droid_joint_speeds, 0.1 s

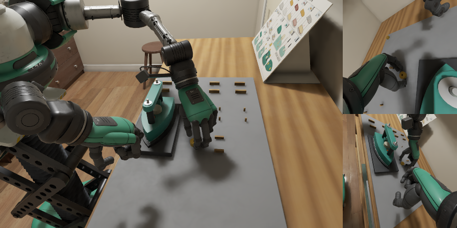R joints 109 82 -101 129 92 -52 -2, 427 -202 93, 0 0 -100, 67 74 0, 17, tips 17 24 106, 17 70 108, 6 44 74, -10 40 66, -22 39 60. L joints 96 22 -97 83 84 -45 8, 562 -60 31, 0 0 -100, -57 82 0, 35, tips 15 -22 125, 23 -72 125, 6 -72 125, -10 -40 66, -22 -39 59. Torso joints 229. Base. Camera 615 -492 442, -19 78 -60, 98 18 -9

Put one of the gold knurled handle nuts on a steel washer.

[0.00, 0.00, 0.00, 0.00, 0.00, 0.00, 0.00, 0.82, 0.000, 0.000, 0.000, 0.000, 0.000, 0.000, 0.000, 0.000, 0.000, 0.000, 0.000, 0.000, 0.000, 0.000, 0.000, -0.03, -0.01, 0.00, -0.03, -0.01, 0.02, -0.01, 0.63, 0.000, 0.000, 0.000, 0.000, 0.000, 0.000, 0.000, 0.000, 0.000, 0.000, 0.000, 0.000, 0.000, 0.000, 0.000, 0.000, 0.000, 0.000, 0.00]
